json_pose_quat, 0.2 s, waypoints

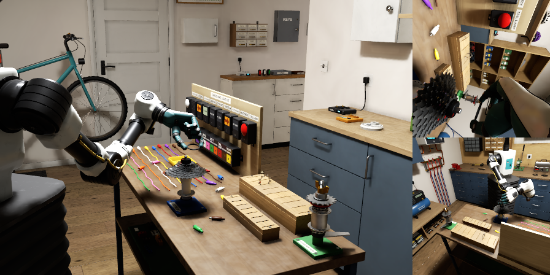R 485 -363 213, -66 -55 -51, 64 -76 0, 24, tips 15 19 125, 15 73 126, 7 43 70, -10 40 63, -21 39 57. Base. Camera -752 -785 581, 93 28 -25, 29 -96 1
{"arm": {"position": [0.485, -0.363, 0.213], "rotation": [0.169, 0.817, 0.298, -0.463], "gripper": 0.024, "thumb": [0.015, 0.019, 0.125], "index": [0.015, 0.073, 0.126], "middle": [0.007, 0.043, 0.070], "ring": [-0.010, 0.040, 0.063], "little": [-0.021, 0.039, 0.057]}, "base": [0.000, 0.000, 0.000]}

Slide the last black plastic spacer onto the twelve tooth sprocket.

{"arm": {"position": [0.485, -0.344, 0.205], "rotation": [0.188, 0.782, 0.282, -0.523], "gripper": 0.009, "thumb": [0.015, 0.022, 0.124], "index": [0.015, 0.070, 0.125], "middle": [0.006, 0.043, 0.071], "little": [-0.021, 0.039, 0.058]}}
